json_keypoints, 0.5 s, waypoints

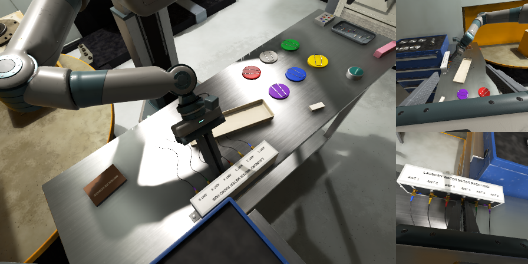R 724 -314 34, 63 -16 -76, -9 -99 14, 7. L 646 163 292, -6 -92 -38, -100 4 5, 128. Camera 900 -472 600, -46 30 -84, 67 74 -10
{"right": {"points": [648.2, -294.3, 124.8, 725.5, -300.2, 32.2, 723.0, -327.3, 36.0]}, "left": {"points": [652.2, 273.8, 338.3, 571.7, 166.2, 295.6, 719.4, 160.1, 288.9]}}

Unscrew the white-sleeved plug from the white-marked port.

{"right": {"points": [651.2, -236.5, 93.0, 723.4, -306.1, 26.4, 722.3, -319.2, 42.0]}, "left": {"points": [653.1, 273.8, 338.0, 572.6, 166.2, 295.3, 720.3, 160.1, 288.7]}}
